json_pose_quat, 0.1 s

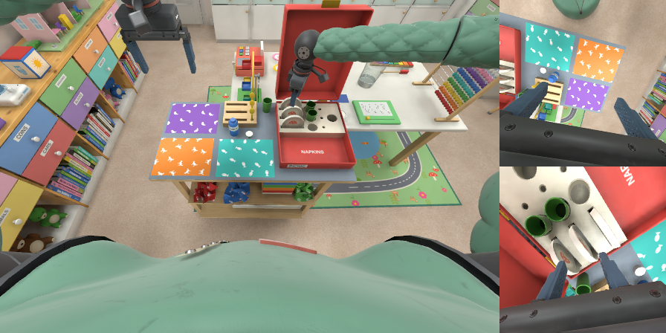R 763 -187 903, 0 0 -100, -91 42 0, 54. L 579 203 1162, 0 0 -100, 0 100 0, 110. Base. Head 0 60. Camera 131 1 1456, 49 0 -87, 0 -100 0
{"right": {"position": [0.763, -0.187, 0.903], "rotation": [0.001, 0.539, -0.842, -0.001], "gripper": 0.054}, "left": {"position": [0.579, 0.203, 1.162], "rotation": [0.001, 0.000, 1.000, 0.000], "gripper": 0.110}, "base": [0.000, 0.000, 0.000], "head": [0.000, 1.051]}

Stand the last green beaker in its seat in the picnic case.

{"right": {"position": [0.765, -0.150, 0.903], "rotation": [0.001, 0.600, -0.800, -0.001]}, "left": {"position": [0.578, 0.203, 1.162]}}
